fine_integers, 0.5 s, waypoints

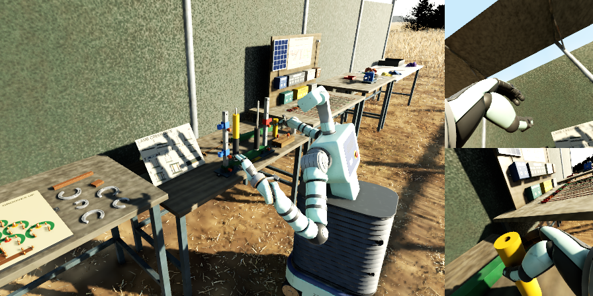R 702 -669 114, 90 14 -42, 16 -99 0, 35, tips 13 13 104, 20 60 105, 6 61 105. L 351 510 354, 89 -39 -22, -33 -24 -91, 33, tips 13 -17 104, 20 -62 105, 6 -62 105. Base. Camera -187 1388 883, 52 -75 -41, -82 -57 -2
70193,-66856,11364,-25726,-2037,-16398,3451,1276,1342,10430,2001,5958,10523,574,6149,10533,35134,50972,35437,-14679,15435,-15764,3263,1265,-1679,10449,2034,-6189,10533,577,-6214,10531,0,0,0

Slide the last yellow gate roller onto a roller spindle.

70191,-66910,16001,-25723,-2041,-16405,1972,1386,2872,10143,1910,5097,10334,555,5383,10335,35126,50986,35430,-14681,15438,-15762,3273,1266,-1689,10450,2028,-6123,10530,580,-6213,10532,-1,0,0
